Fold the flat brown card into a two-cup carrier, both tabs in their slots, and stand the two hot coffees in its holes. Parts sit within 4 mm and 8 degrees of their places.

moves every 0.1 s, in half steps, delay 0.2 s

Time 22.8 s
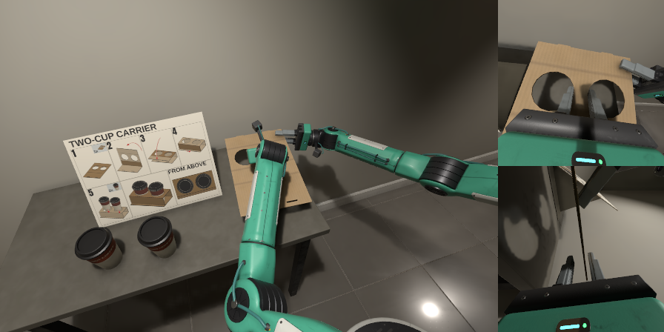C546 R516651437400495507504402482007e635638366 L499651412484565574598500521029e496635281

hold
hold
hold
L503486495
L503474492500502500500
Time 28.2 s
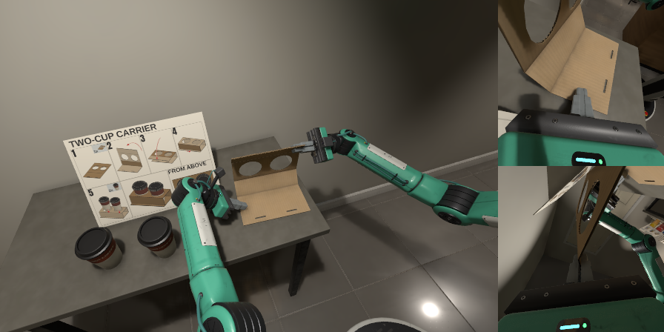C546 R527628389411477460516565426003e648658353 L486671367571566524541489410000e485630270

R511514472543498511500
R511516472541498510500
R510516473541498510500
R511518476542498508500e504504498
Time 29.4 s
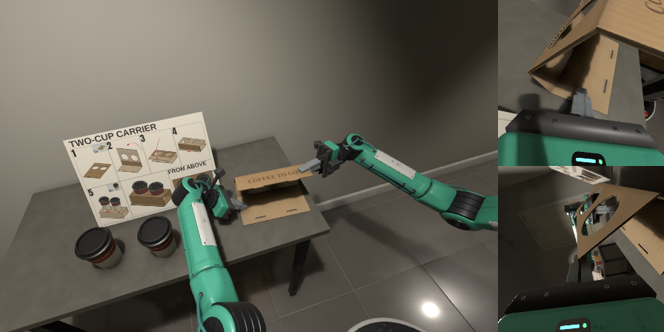C546 R530639374413501450500600502003e654662351 L486671367571566524541489410000e485630270

R508526488541498510500
R508524488542498508500
R507524490542500508500
R508526491542500508500
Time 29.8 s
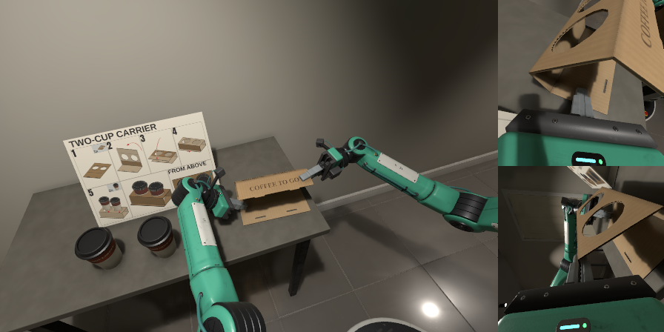C546 R531644371413509451493595530003e656663350 L486671367571566524541489410000e485630270

R507526493541500510500
R506524494541500510500
R505524496541500510500
R505524496542500508500
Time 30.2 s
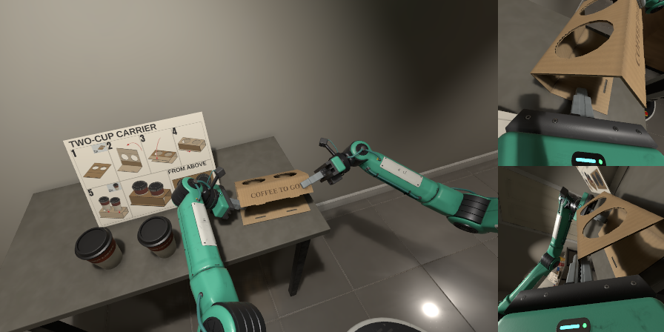C546 R531649369412517455487582556003e659664349 L486671367571566524541489410000e485630270

R506524499541500510500
R506524499541500510500
R506524499541500510500
R504522500541500510500e511508490
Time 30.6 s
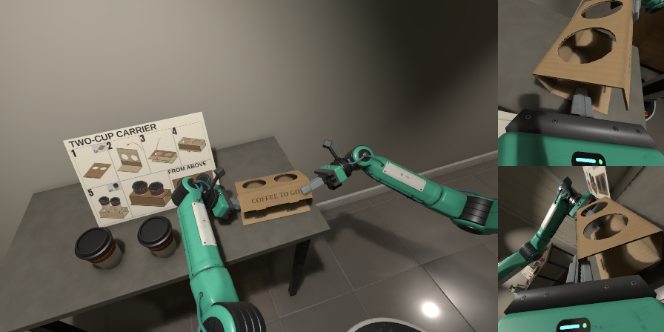C546 R532654368411524461483562577003e662665349 L486671367571566524541489410000e485630270

R503522502541500510500e509508489
R503520502541500510500e510506492
R503518502538500511500e512506493
R503514502529500507500e509504494
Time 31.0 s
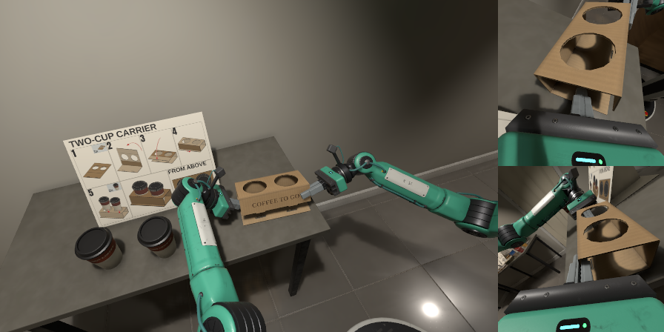C546 R532658368409528469480536591003e664667347 L486671367571566524541489410000e485630270

R503510502520500506500e505504496
Re503502499
R503500502506500502500
hold
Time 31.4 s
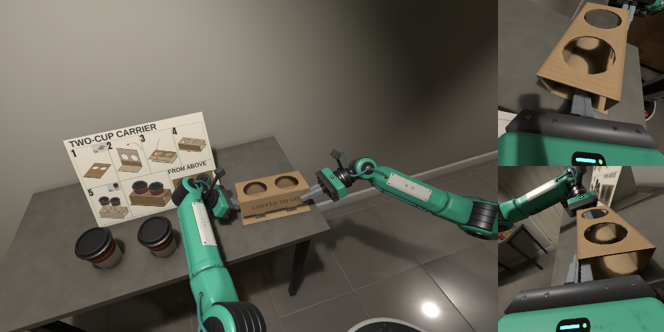C546 R532661368408530474479518596002e666667346 L486671367571566524541489410000e485630270

R504500500502500501500
R504500500
hold
hold
R504500500505500503500 L502516497
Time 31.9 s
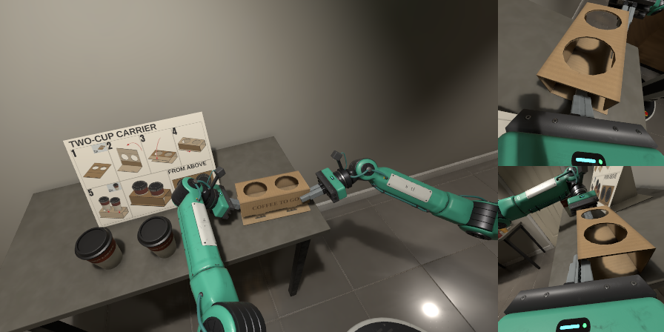C546 R532661368408530474479517596002e666667346 L486671367571566524541489410000e485630270

R504504500512500503500
R504508498517500504500
R505510496518500505500
R505510496516500505500
R504512498512500503500
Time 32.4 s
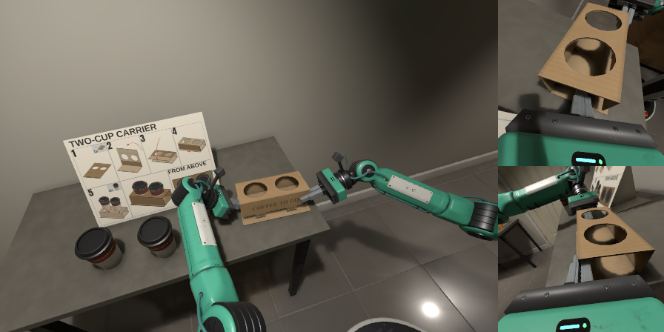C546 R532663367408530477478509597002e667668345 L486671368571566524541489409000e485630270

R506512499509500504500
R506512499508500503500
R504512500
R504512500
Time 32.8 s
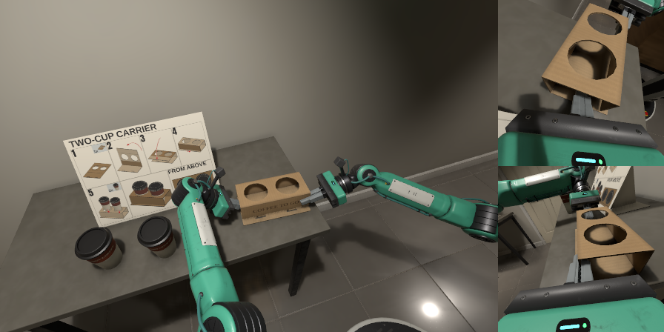C546 R532665367407530479478501598002e668669344 L486671368571566524541489409000e485630270

R500500500 L502498501500500500500
R502500501
L503500499
L502500497
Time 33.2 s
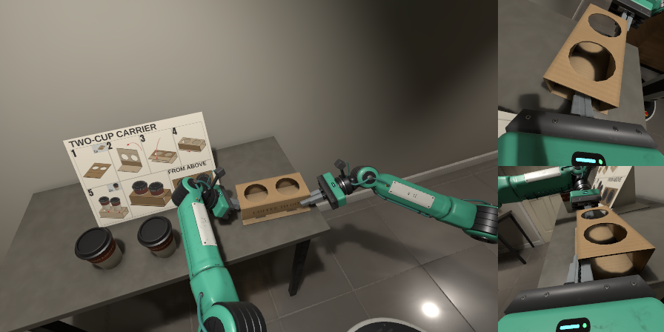C546 R532666367407530480479500598002e668669344 L486671368571566524541488409000e486630270

L502500497
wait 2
R506502499 L502504497
R505504496 L502510497
R505506492 L501512498
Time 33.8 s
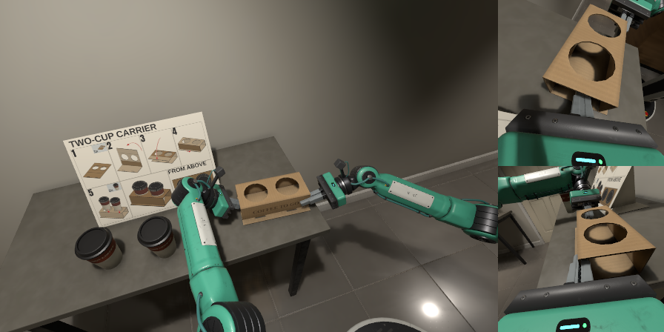C546 R532666367407530479479500598002e668669344 L486671368571566524541489409000e485630270

R508506488
R506506487 L501512498
R507504490
R505506492
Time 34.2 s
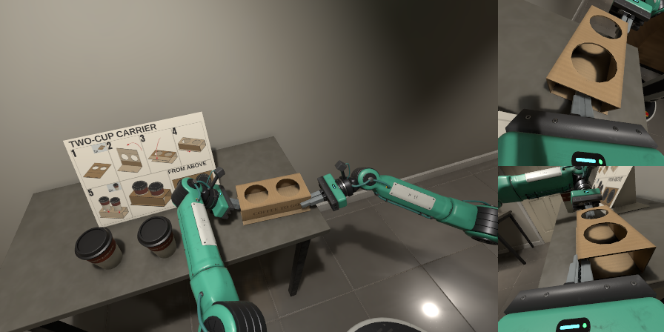C546 R532666365407530480479500598002e669669343 L486671368572566524541489409000e486630270

R503510499
R503512502
hold
hold
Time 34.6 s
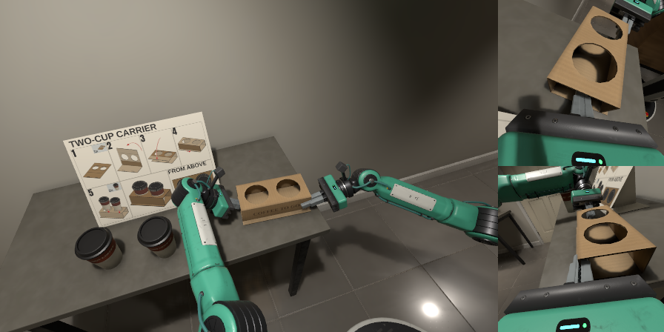C546 R532666365406529480479499598002e669670343 L486671368572565524541489409000e486630271

R500500500499500502500
hold
hold
hold
hold
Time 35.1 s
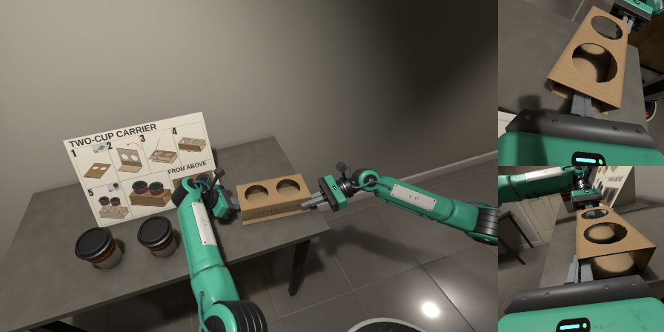C546 R532666365406529481480499598002e669670343 L486671368572565524541489409000e486630271

hold
hold
hold
R500500500500500500520
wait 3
R501498498
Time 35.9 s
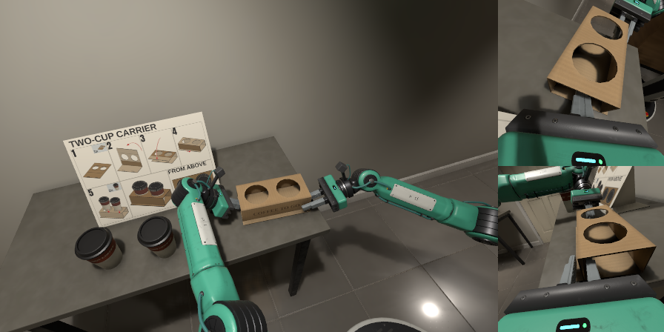C546 R532667365406530481480499598022e669670343 L486671368572565524541489409000e486630270

R509500501 L500508496
R518502505499498497500 L499504497
R531498508 L494494494
R543488511 L487480491
R559478512501502498500 L474460488499498502500
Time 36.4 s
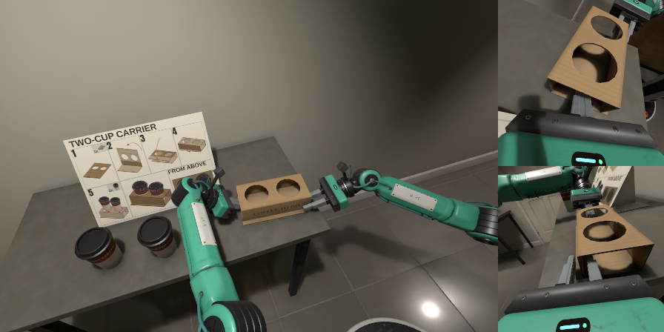C546 R535667366407530480479500598022e672669343 L486671368572566524541489409000e485630270

R572466513499504497500 L465446487502496501500
R580460516499508494500 L455438481503488499500
R585454519499514490500 L448430474504478498540
R586446522500518488500e570478510 L442424468506464499540
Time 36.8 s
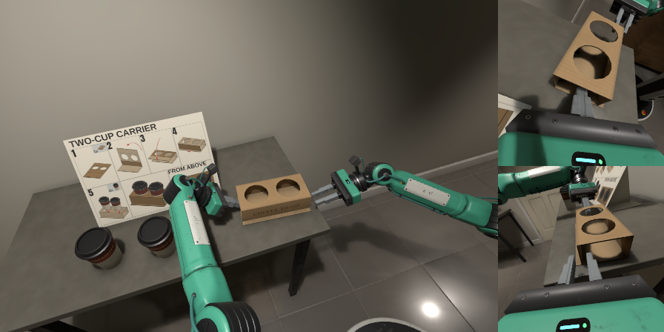C546 R547662369407532482481501598022e685667345 L479663366571566526543489410000e481626267

R587444520500518488500 L441420462509452501540
R588444522499520487500 L438422455511446505540
R590442523500520486500 L436428449515442507540
R590442523500520486500 L432438444513440509540
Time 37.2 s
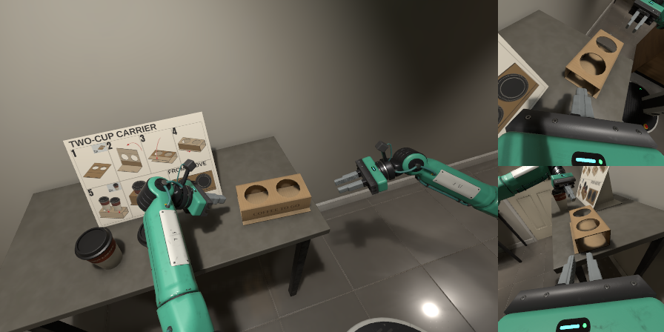C546 R565651374408540494494502600022e700661347 L467647359560565548567493426000e473625246

R591442521499520487500 L428450439512440510540
R591442521499520487500 L426464433511440509540
R590442523500520486500 L428478427510442507540
R590442523500520486500 L430494424506442502529
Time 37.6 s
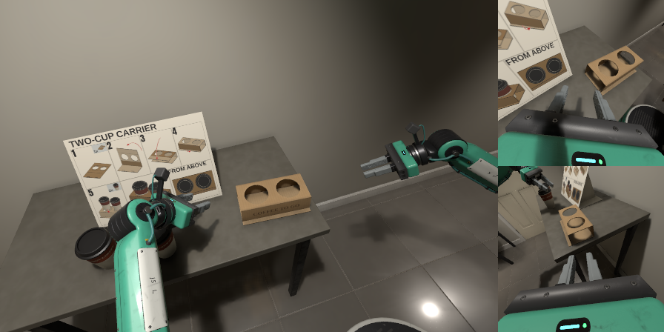C546 R585639378413548507509502600022e715652350 L451635346528562573592505461072e470620219

R592442524499520487500 L430510421501440498500
R585446519499518487500e556446503 L440522428497446493500
R576452518500516488500 L449528436497454491500
R558464514498514492500 L463528450497464491500
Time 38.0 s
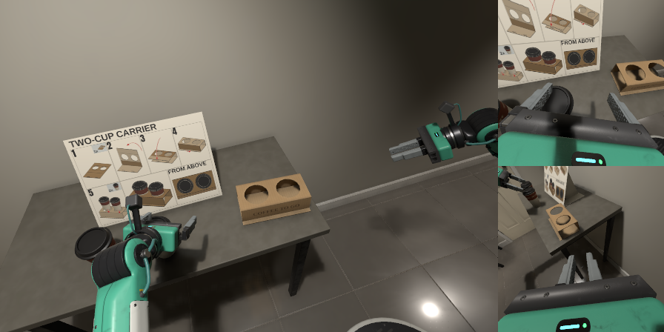C546 R603627383420556519524501597022e728639351 L436635331494560580600506503110e470611198

R540476509499510494500 L475520465495476492500
R521486504 L489512481496486495500
L495504492
R503498499
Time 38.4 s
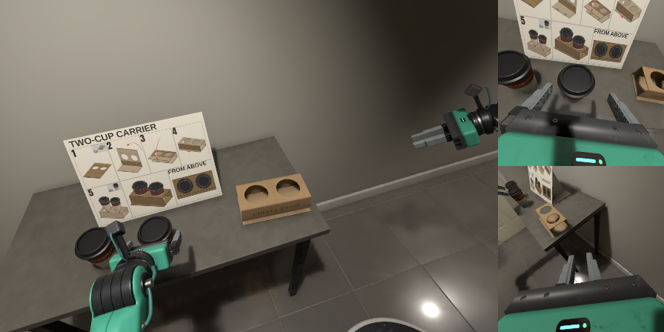C546 R614620385425561526532500595022e734632351 L429640321480563575597501525110e471606192

hold
hold
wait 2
R504500500 L503498499
L504498500
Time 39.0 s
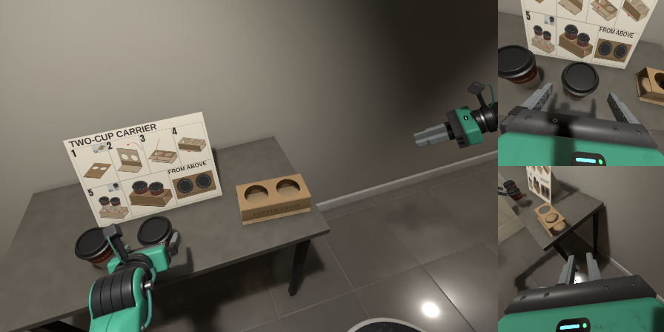C546 R614620386425561525532500595022e734632351 L429640321479564574596500527110e471606192

R503500499
hold
hold
L498502506
L495506516
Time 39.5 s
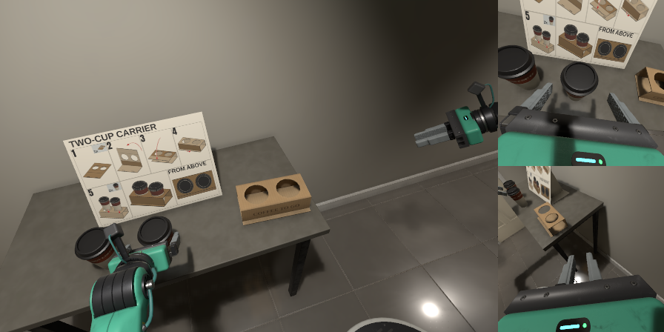C546 R615620386425561525532500595022e735632351 L429640321479564574596500527110e471607192

L490516530
L487522539
L485528545
L485528545502500501500
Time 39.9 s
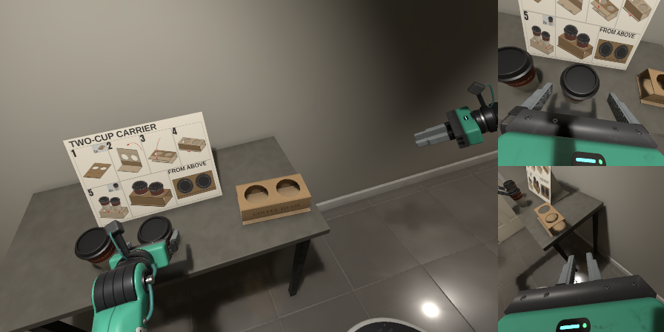C546 R615620386425561526532500595022e734632351 L428643326480564574596500526110e471613199

L489530543
L491528537
L494522527
L496512517
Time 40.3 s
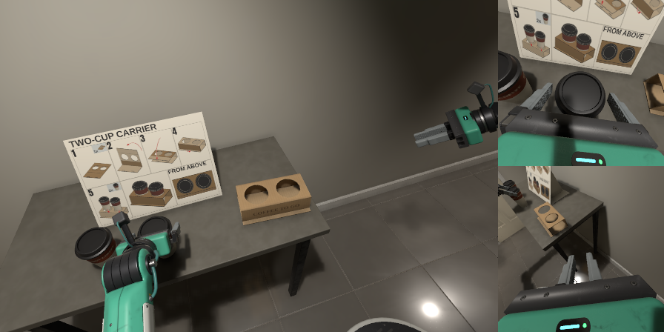C546 R615620386425561525532500595022e735632351 L424650335480563575597500526110e471620209

L498504506
hold
hold
L503498499500500500492
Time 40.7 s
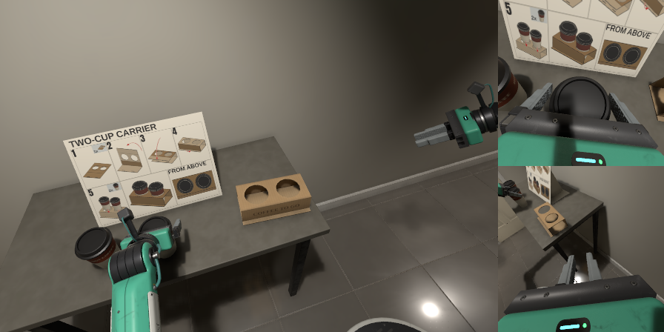C546 R615620386425561525532500595022e735632351 L423653338480563575596500526110e471622212

hold
L501498498500500500492
hold
L501498498500500500492
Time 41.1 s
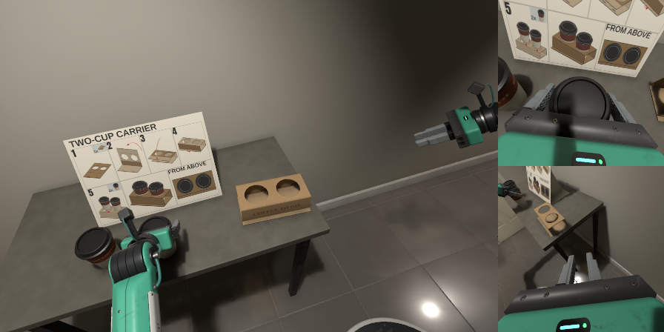C546 R615620386425561525532500595022e735632351 L423653339480563575596500526094e471622212

hold
L503496499
L501490498
L501478498500500500492
L501458498
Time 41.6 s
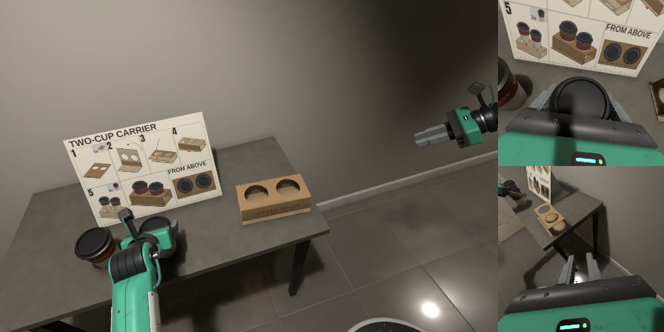C546 R615620386425561525532500595022e735632351 L423653338480563575596500526092e471622212

L504446498
L504446498
L501458498
L501474498
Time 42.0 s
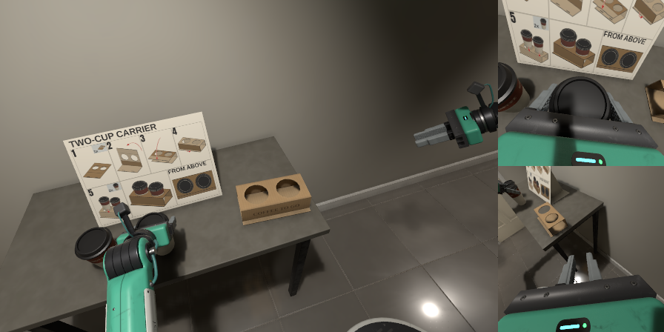C546 R615620386425561525532500595022e735632351 L423645338480563575596500526092e470619212

L501490498
hold
hold
L512492503502502501500
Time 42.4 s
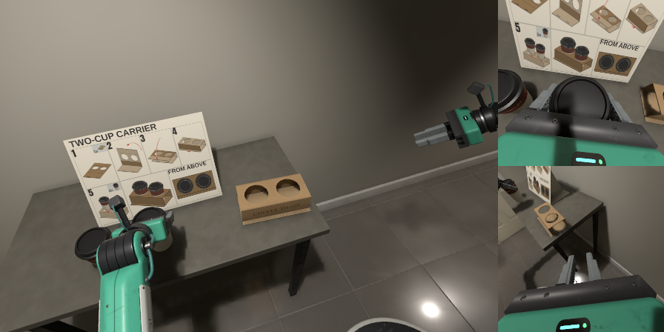C546 R615620386425561525532500595022e735632351 L423642338480563575596500526092e470619212

L524488506500504500500
L541482514500508500500
L557478523500510500500
L576474530500514500500
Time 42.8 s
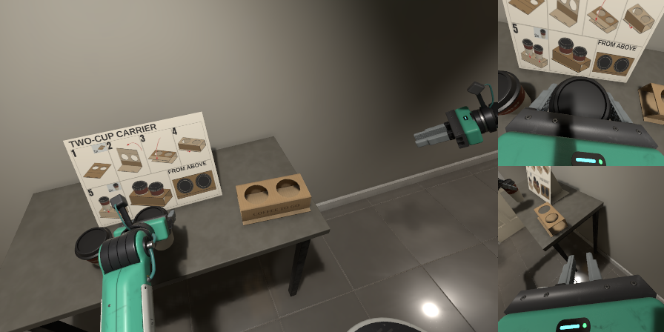C546 R614620386425561525532500595022e735632351 L426641340481563575597500525092e470619212

L590468537500518500500
L598466540500520500500
L602468542500520500500
L600468541500520500500
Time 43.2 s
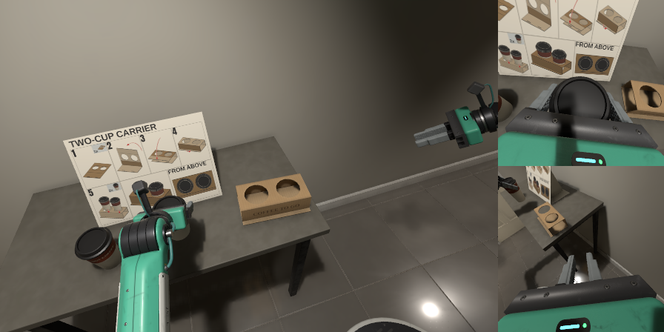C546 R615620386425561525532500595022e735632351 L442636347489563577599500514092e470620217

L603470540500520500500
L603472540502522501500
L603476540502522501500
L603478540501522498500
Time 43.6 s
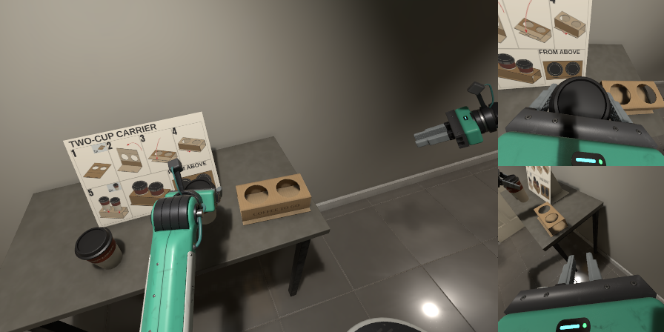C546 R615620386425561525532500595022e735632351 L463630356500563577600500500092e470622226

L604482539500520500500
L604486539500520500500
L604492539500518500500
L604496539500518500500
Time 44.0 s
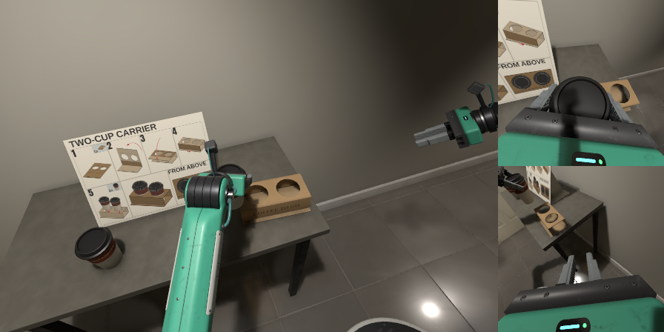C546 R615620386425561525532500595022e735632351 L485627365512563577599500484092e472624238

L603502536500516500500
L599504535501516498500
L595508533503514499500
R501498498 L581512529502512501500
